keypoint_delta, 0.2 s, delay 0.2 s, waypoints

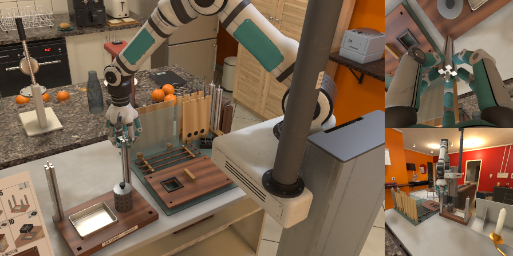R -206 695 1013, 2 100 -3, -63 3 78, 32, tips 0 -26 146, 23 -8 146, 13 18 145, -13 19 145, -23 -8 146. Base. Camera 935, 2 53 85, 100 -5 0

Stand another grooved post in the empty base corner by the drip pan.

R501491499501500498496499505t500500500i502500500m501501500r499502501l499500501 B501500500
